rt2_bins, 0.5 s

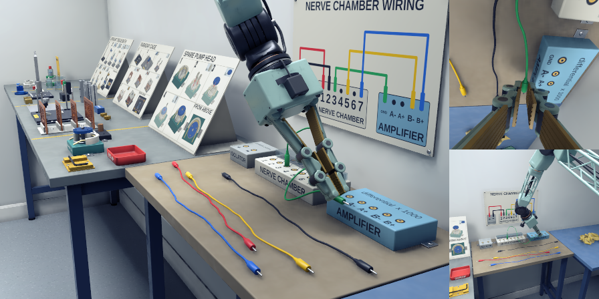R 908 39 87, 20 -58 -79, 98 6 21, 10. Camera 365 -687 405, 40 88 -27, 91 -41 -1

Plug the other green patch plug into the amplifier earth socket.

0 135 128 153 184 107 84 255
